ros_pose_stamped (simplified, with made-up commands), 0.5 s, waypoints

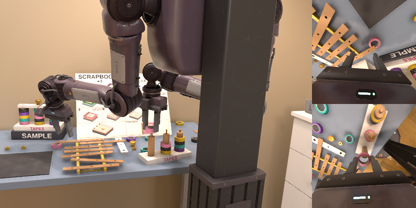R 290 43 131, 0 0 -100, -88 -47 0, 40. L 523 322 66, 18 -25 -95, 79 61 -1, 56. Base. Camera -691 471 472, 89 -40 -23, -41 -91 4
right_pose: {position: {x: 0.2899, y: 0.0425, z: 0.1310}, orientation: {x: 0.859, y: -0.512, z: -0.001, w: 0.002}}
right_gripper: {position: 0.0399}
left_pose: {position: {x: 0.5226, y: 0.3220, z: 0.0660}, orientation: {x: 0.433, y: 0.888, z: -0.072, w: 0.138}}
left_gripper: {position: 0.0564}
base: {forward: 0.0000, left: 0.0000, turn_left: 0.000}

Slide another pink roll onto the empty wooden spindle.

right_pose: {position: {x: 0.2894, y: 0.0427, z: 0.1306}, orientation: {x: 0.859, y: -0.512, z: -0.001, w: 0.002}}
right_gripper: {position: 0.0358}
left_pose: {position: {x: 0.5417, y: 0.3568, z: 0.0579}, orientation: {x: 0.433, y: 0.884, z: -0.075, w: 0.156}}
